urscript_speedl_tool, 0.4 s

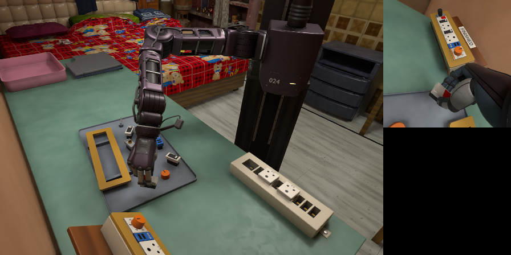R -94 497 450, 0 100 0, -16 0 -99, 17, tips 13 24 104, 20 53 105, 5 53 105, -8 34 50, -18 33 46. Base. Camera 568, 3 58 81, 100 -4 0

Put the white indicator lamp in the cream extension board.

speedl(in_tool([-0.001, 0.001, -0.002, 0.00, 0.00, 0.00]), a=5)
rq_move(249)
set_thumb([0.000, 0.000, 0.000])
set_index([0.000, 0.000, 0.000])
set_middle([0.000, 0.000, 0.000])
set_ring([0.000, 0.002, -0.004])
set_little([-0.001, 0.003, -0.001])
set_base([0.000, 0.000, 0.000])
